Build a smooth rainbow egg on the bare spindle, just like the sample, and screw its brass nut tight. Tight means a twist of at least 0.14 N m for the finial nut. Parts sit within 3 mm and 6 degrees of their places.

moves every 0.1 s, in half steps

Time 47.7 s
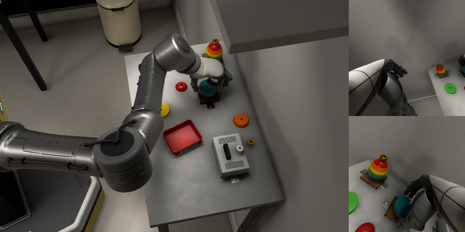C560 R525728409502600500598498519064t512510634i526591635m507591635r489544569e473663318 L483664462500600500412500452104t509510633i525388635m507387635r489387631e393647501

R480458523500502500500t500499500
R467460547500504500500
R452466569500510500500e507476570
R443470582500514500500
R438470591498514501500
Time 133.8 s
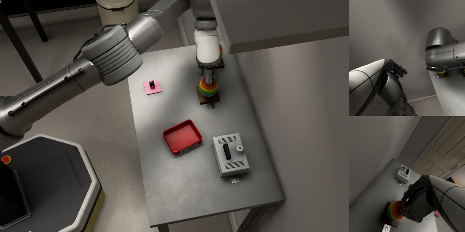C560 R526715409500600499503499400013t516535634i525564635m506564634r489545561e465646370 L483665463500600500412500452104t509510633i525388635m506387635r489387631e393647501

R497496497500412500500i500501500m500501500e497458440
R497496497500382500500t500501500
R496496499500374500500
R498498501500374500500e503478379
R497500499503374501500t500501499
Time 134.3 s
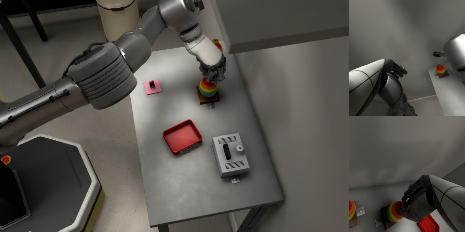C560 R526714409501600498582498443015t516534634i525565635m506565634r489545562e465636347 L482664462500600500412500452104t509510633i525388635m507387635r489387631e393647501

R496500499503374501500e503508370
R496498499503374501500t500501500m500501501r500499510
R496498499503376501500t500499500i500496500m500502501e498528393
R497498499504382501500t500504499i500498499m500499499r500499507
R497496499506418498500t501511497i499496498m500495498r500500499
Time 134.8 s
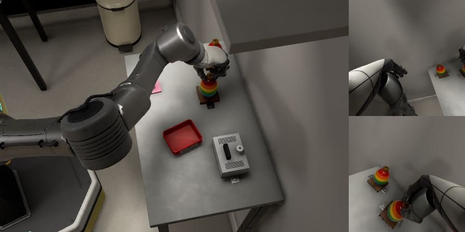C560 R525715409500600499589500546015t516534634i526564635m506567635r489544571e464640319 L483664462500600500412500452104t509510633i525388635m507387635r489387631e393647501

Rt501516495i499494497m500492497r500500497
R498496501502530499500t501515495m500494498r500500497e508510510
R500496500501586502500t501514496m500494498r500500497
R500496500500616500500t501513496m500493497r500500497
R500496500499624498500t501513496i498494499r500500497
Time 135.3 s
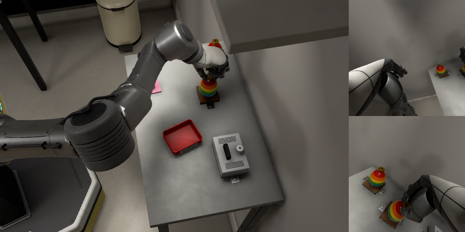C560 R525715409500600501599500515011t516537633i526563634m507565635r489544566e466641323 L483664462500600500412500452104t509510633i525388635m507387635r489387631e393647501

R500496500499626498500t501514496r500501497e508484630
R500496500497626499500t501514496r500501497
R497496499496626499500t501515495i499495498r500501497
R497498497496626501500t501515495e494520644
R497496497496626501500t501515495r500501498
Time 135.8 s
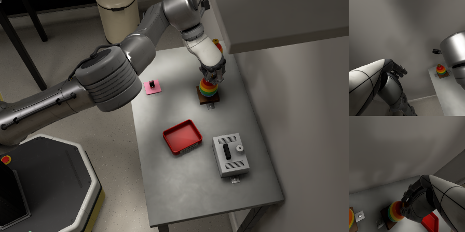C560 R526715409501600500558500418011t516536634i525562634m507564634r489545562e466640354 L483664463500600500412500452104t509510633i525388635m507387635r489387631e393647501

R495496497496622501500t501513496i499496499m500496499e492552632
R495498497498584501500t500506499i500498500m500499500r500501500
R496498499t500499500i500499500m500501500r500499501
R497496497497468499500i500500499m500501500e497488491
R497498497497414499500m500501500
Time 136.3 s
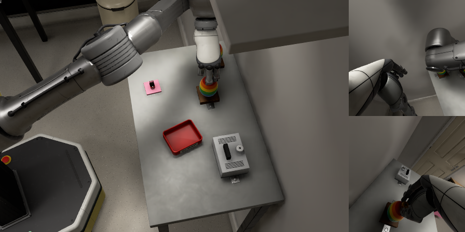C560 R526715409500600499510499401014t516534634i526564635m507565634r489545561e465645369 L483664462500600500412500452104t509510633i525388635m507387635r489387631e393647501

R497496499500382500500m500501500
R496498499503374501500e501460390
R496498499503374501500
R496498499502374499500
R496498501502374499500e503508370
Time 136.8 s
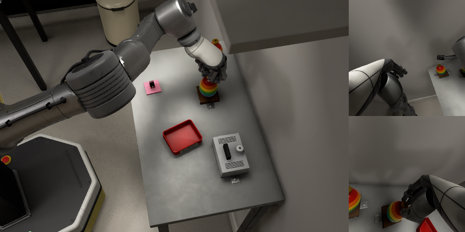C560 R526715409501600499592499460015t516534634i526564634m507566634r489544562e465636341 L482664462500600500412500452104t509510633i525388635m507387635r489387631e393647501

R496498499502372499500i499502501m500501501r500499508
R496498499503374501500t500499500i500499501m500497501r500499510e499528391
R496498499504378501500i500503501
R498496501504412499500t500500501i500501500m500498500
Rt501507498i499498499m500498498r500500499
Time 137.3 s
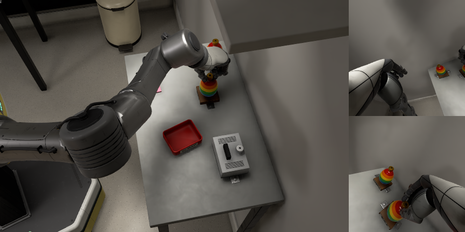C560 R526715408501600500583499556016t516533634i526567635m507564636r489543571e464641317 L483664462500600500412500452104t509510633i525388635m507387635r489387631e393647501

R495496504502524499500t501514496i499493498m500496497r500500497e508512506
R494496502503580501500t501517495i499492498m500494497
R497496503502614499500t501514496r500500497
R497496503499624498500t501514496r500500497e510480611
R499496503497626499500t501514496r500500497
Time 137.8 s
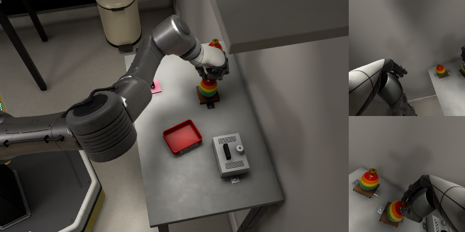C560 R525715408500600501600500495011t516536634i526564635m507564634r489543567e466640328 L483664462500600500412500452104t509510633i525388635m507387635r489387631e393647501

R499496503497626499500t501515495i498493497m499493497r500500497e502492638
R498496501497624499500t501516495r500501497
R498496501496626499500t501516495i499493498r500501497e494518644
R497496499496626499500t501516495m500494498r500501497
R496496499496624499500t501515495i499494498m500495498e496556630
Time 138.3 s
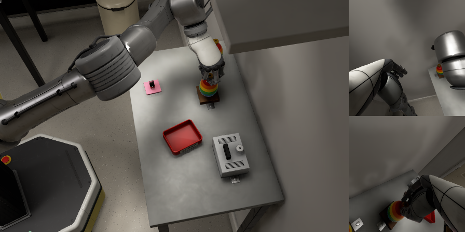C560 R526715409501600500541500409011t516536634i526563635m506563634r489545562e466641360 L483664463500600500412500452104t509510633i525388635m507387635r489387631e393647501

R496496499498590501500t500506498i499498499m500498499r499500500
R496496499498542501500t500499500i499500500m500500499r500500502
Ri499500499
Rt500499500i500500499m500500499
Ri500501500m500501500
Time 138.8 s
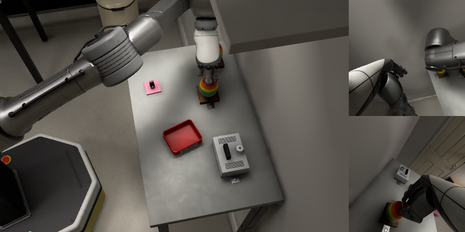C560 R525714408500600499502499400014t516533634i525565634m507563634r489545563e466647371 L482664462500600500412500452104t509510633i525388635m507387635r489387631e393647501

hold
hold
R499498498500466500500
R499498498500418500500i500499499
R497496497502386499500e500450407
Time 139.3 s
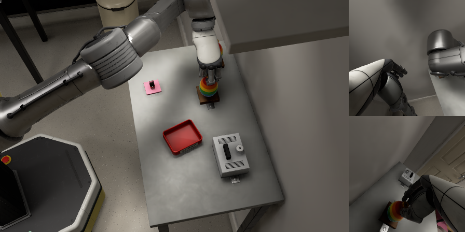C560 R526715409500600498527498404015t516534634i525566635m507565634r489545563e466643365 L483665463500600500412500452104t509510633i525388635m507387635r489387631e393647501

R495498497502376499500
R496498499502376499500
R497498499502376499500e503492377
R498498501502376499500i500499500
R497498499503374501500i500503501m500502501r500499505e499520378
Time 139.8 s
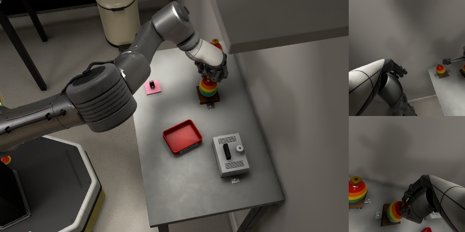C560 R526715409501600498598499480015t516534634i525565634m507565634r489545563e466637335 L483664462500600500412500452104t509510633i525388635m507387635r489387631e393647501

R497498499503376501500t500499500i500500501r500499508
R497498499504378501500i500498501e495528411
R499496498504410499500i500496500
R499494498504456499500i500498500
R498496501503518501500t501507499i500498499m500497499r500500499e511518501
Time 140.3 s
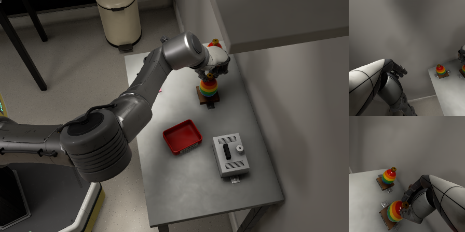C560 R525715409501600500580499560017t516533634i526565636m507567635r489544571e464642316 L483664462500600500412500452104t509510633i525388635m507387635r489387631e393647501

R498498501503576501500t501513497i499495498m500494498r500500497
R498500501502614499500t501515496i499494498m500493498
R499498503499624498500t501515495i499493497m500494497r500500497e511482608
R499498503497626499500t501514495m500495498r500500497
R498496501497626499500t501515495i498492497m500494498r500500497e504492638
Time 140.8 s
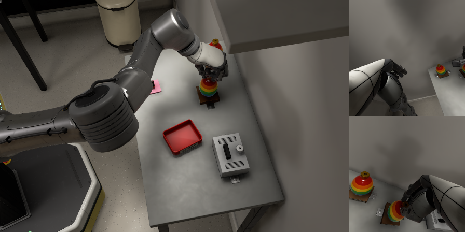C560 R525715409500600501597500477011t516536634i526563634m507564634r489544567e467640333 L483664462500600500412500452104t509510633i525388635m507387635r489387631e393647501

R500496500497628499500t501515495i498493498r500500497
R499496498496628499500t501515495r500501497e494514645
R497496499496626499500t501516495r500501497
R497496499496624499500t501516495m499496498r500501497e491546636
R496498499498596501500t500507498i500497499m500498499r500499500
